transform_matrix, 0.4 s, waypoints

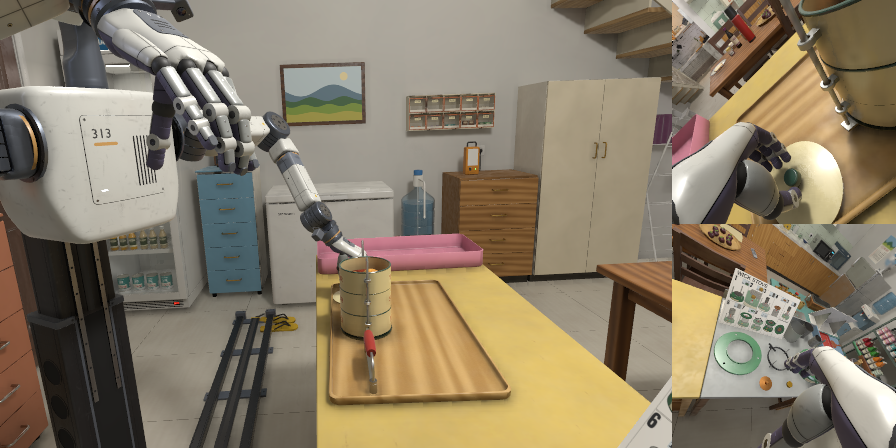R 536 -233 476, 0 0 -100, 100 0 0, 96, tips 15 -12 123, 21 106 124, 4 106 125, -13 107 122, -28 104 102. L 364 505 55, 0 0 -100, -94 -34 0, 33, tips 15 -23 125, 21 -71 125, 4 -70 126, -12 -72 122, -28 -74 109. Base. Camera 844 -547 503, -44 87 -23, 90 44 -4
right matrix: 0.000 1.000 0.000 0.536 1.000 0.000 0.000 -0.233 0.000 0.000 -1.000 0.476; gripper: 0.096; thumb: 0.015 -0.012 0.123; index: 0.021 0.106 0.124; middle: 0.004 0.106 0.125; ring: -0.013 0.107 0.122; little: -0.028 0.104 0.102
left matrix: 0.341 -0.940 -0.001 0.364 -0.940 -0.341 0.000 0.505 0.000 0.001 -1.000 0.055; gripper: 0.033; thumb: 0.015 -0.023 0.125; index: 0.021 -0.071 0.125; middle: 0.004 -0.070 0.126; ring: -0.012 -0.072 0.122; little: -0.028 -0.074 0.109
base: 0.000 0.000 0.000

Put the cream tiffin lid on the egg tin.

left matrix: 0.342 -0.940 -0.001 0.364 -0.940 -0.342 0.000 0.505 0.000 0.001 -1.000 0.043; gripper: 0.019; thumb: 0.015 -0.031 0.125; index: 0.021 -0.063 0.125; middle: 0.004 -0.061 0.126; ring: -0.012 -0.064 0.122; little: -0.028 -0.066 0.109
